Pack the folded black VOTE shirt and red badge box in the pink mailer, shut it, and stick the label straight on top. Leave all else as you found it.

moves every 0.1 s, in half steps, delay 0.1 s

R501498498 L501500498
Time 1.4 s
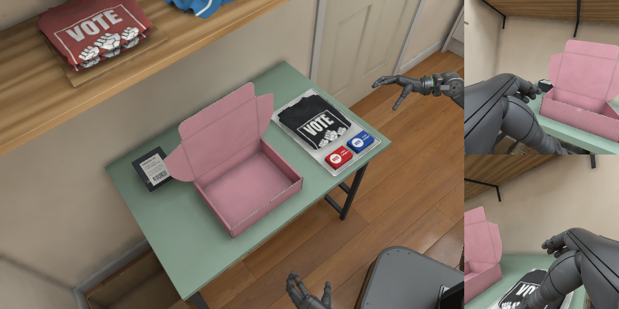C555 R607722452420545461443460571081t513490603i518589604m503590605r489590602l476588586e711750420 L527732306498546589592536483080t513510603i518411604m503411605r489410602l476412586e606754229

R501496498 L501496498
R501488498e500490500 L501488498e500490500
R503476499e500478500 L503476499e500478500
R503462499e501462498 L503462499e502462501
R503450499e500450500 L503450499e500450500
R501438498e498442504 L501438498e496442498
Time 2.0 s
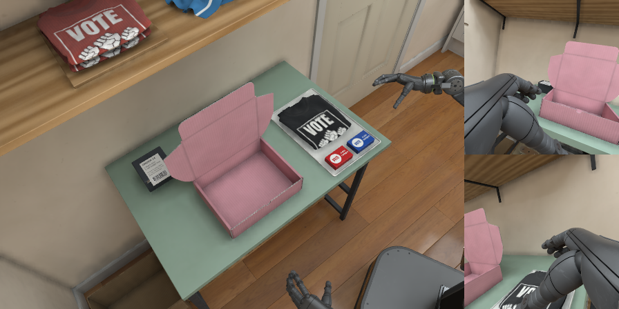C555 R607719452420545461443460571081t513490603i518589604m503590605r489590602l476588586e711748420 L527729306498546589592536483080t513510603i518411604m503411605r489410602l476412586e606751229

R501432498e499438506 L500432500e495440497
R501434498e500440504 L500434500e496440498
R500438500e499440502 L500438500e498442499
R500440500e500442500 L501440498e500442500
R500440500e500442500 L503440499e500442500
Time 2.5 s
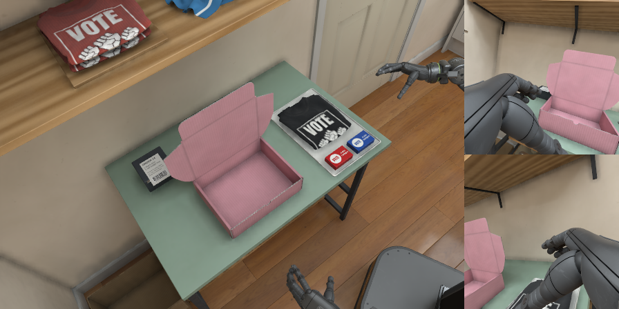C555 R607707452420545461443460571081t513490603i518589604m503590605r489590602l476588586e711736421 L527717306498546589592536483080t513510603i518411604m503411605r489410602l476412586e605740228

R503438499e500442500 L503440499e500442500
R503442499e500442500 L503442499e500442500
R503444499e501444498 L501444498e502444501
R501444498e501444498 L501444498e500442500
R501442498e500442500 L501442498e500442500
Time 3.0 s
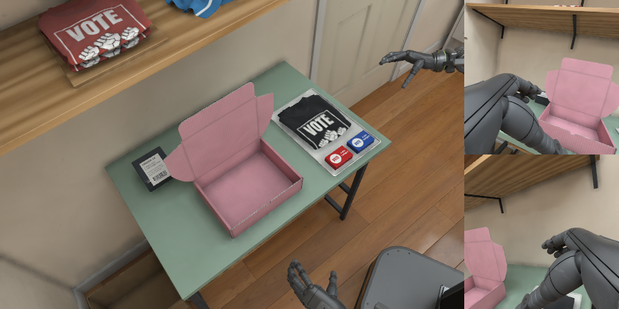C555 R607696452420545461443460571081t513490603i518589604m503590605r489590602l476588586e711725421 L527705306498546589592536483080t513510603i518411604m503411605r489410602l476412586e605729228

R501440498e500442500 L501440498e500442500
R501440498e500442500 L503440499e500442500
R503442499e500442500 L503442499e500442500
R503444499e501444498 L503444499e500444500
R503444499e500444500 L501444498e500444500
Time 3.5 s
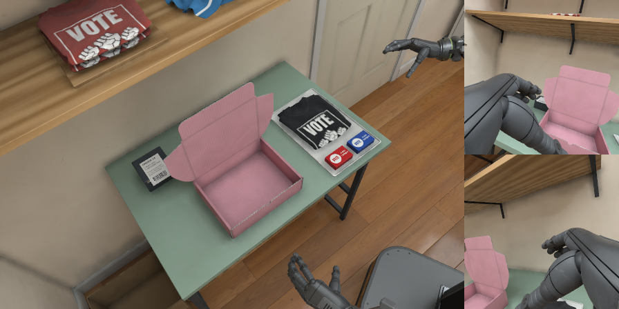C555 R607684452420545461443460571081t513490603i518589604m503590605r489590602l476588586e711714421 L527694306498546589592536483080t513510603i518411604m503411605r489410602l476412586e605718228

R501442498e500444500 L500444500e500444500
R501442498e500444500 L500442500e500444500
R501444498e499444497 L500444500e502444501
R501452498e501446494 L501452498e505446503
R503462499e501456494 L503462499e507456504
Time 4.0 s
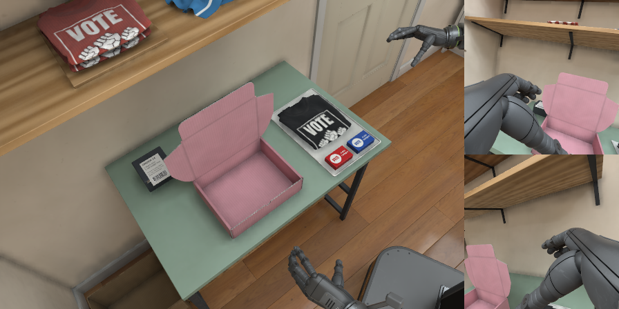C555 R607674452420545461443460571081t513490603i518589604m503590605r489590602l476588586e711703421 L527683307498546589592536483080t513510603i518411604m503411605r489410602l476412586e605707228

R503476499e501472494 L503476499e506470501
hold
L501494498
hold
hold
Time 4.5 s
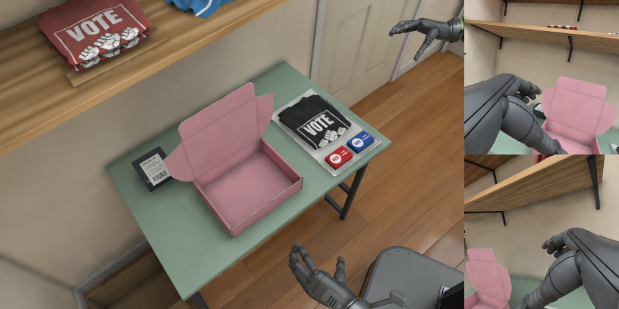C555 R607669452420545461443460571081t513490603i518589604m503590605r489590602l476588586e711697420 L527679306498546589592536483080t513510603i518411604m503411605r489410602l476412586e606701229

B501501498
R501498498 B506504489
B515510474
B525515457
B534520444
B540523434
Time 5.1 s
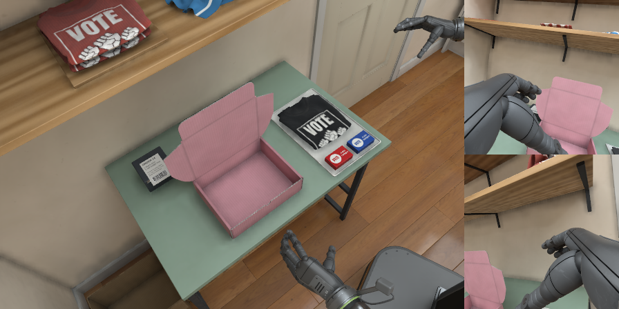C555 R611669455417545467448459575081t513490603i518589604m503590605r489590602l476588586e711697416 L521678315504546589590537477080t513510603i518411604m503411605r489410602l476412586e593701232

B543525428
B543525427
B541524431
B536521439
B529517451
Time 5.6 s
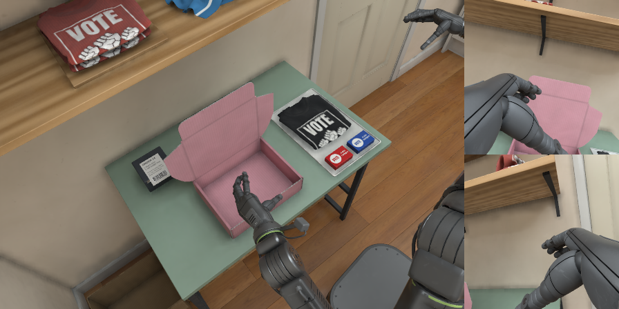C555 R619669465412545488468460586081t513490603i518589604m503590605r489590602l476588586e708697402 L497679351526546585582536455080t513510603i518411604m503411605r489410602l476412586e549701253

B520512466
B510506483
hold
hold
hold
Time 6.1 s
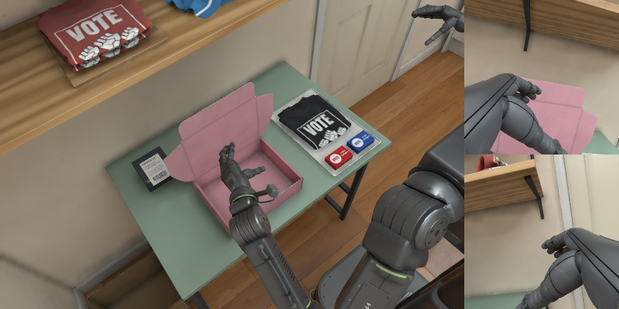C555 R624669468411545498477460589081t513490603i518589604m503590605r489590602l476588586e706697396 L491679369535546582577536447080t513510603i518411604m503411605r489410602l476412586e532701265

hold
hold
hold
hold
hold
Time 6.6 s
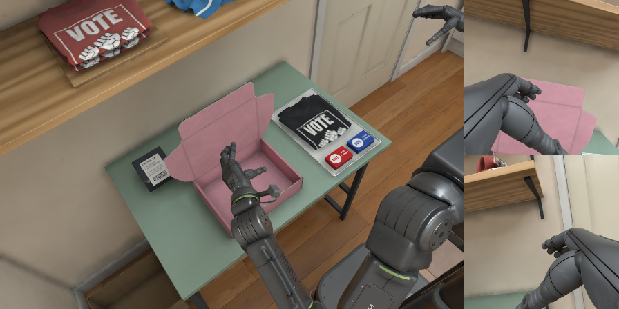C555 R624669469411545498477460589081t513490603i518589604m503590605r489590602l476588586e706697397 L491679369535546582577536447080t513510603i518411604m503411605r489410602l476412586e532701265

hold
R497508501499500497500
R486524504497502494500e495504504
R473548508493504487500e488508510
R460574511490504481500e483512516
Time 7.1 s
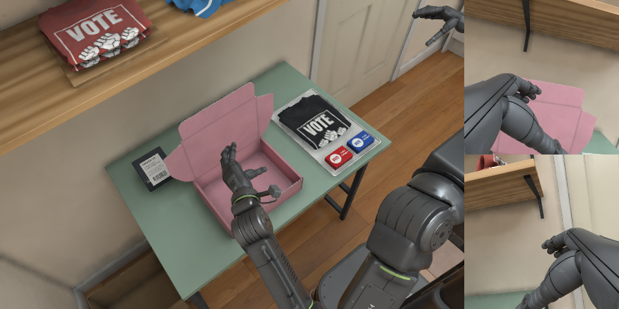C555 R624670469411546498477460589081t513490603i518589604m503590605r489590602l476588586e706697397 L492678369535546582577536447080t513510603i518411604m503411605r489410602l476412586e532701265

R446600512487506473500e477514522
R434624513487508466500e473514526
R424644507488510459500e466516530
R419658500491512452500e460516533
R415664489498512449500e456518536
